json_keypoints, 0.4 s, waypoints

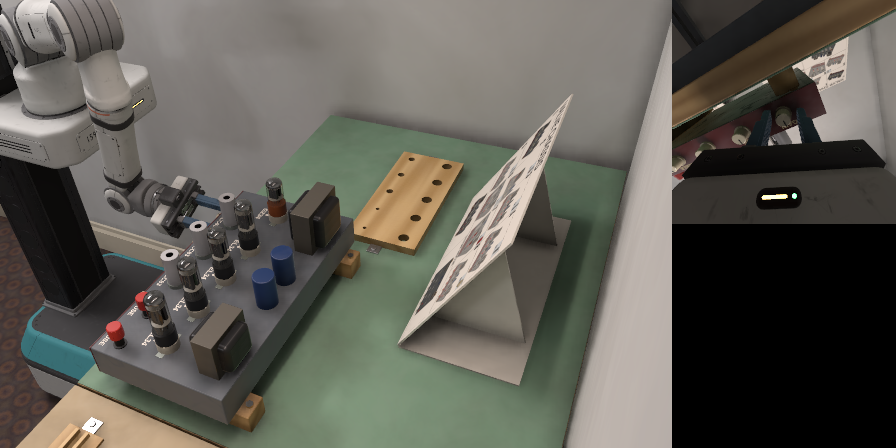R 561 -144 58, 100 -1 -1, 2 93 37, 36. Base. Camera 1201 -896 795, -36 69 -62, 90 42 -6
{"arm": {"points": [440.8, -141.7, 59.1, 560.3, -169.7, 48.1, 561.2, -117.4, 68.6]}, "base": [0.0, 0.0, 0.000]}

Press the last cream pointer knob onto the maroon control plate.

{"arm": {"points": [418.6, -129.0, 74.5, 538.1, -156.9, 63.5, 539.0, -104.6, 84.0]}, "base": [0.3, 0.0, 0.000]}
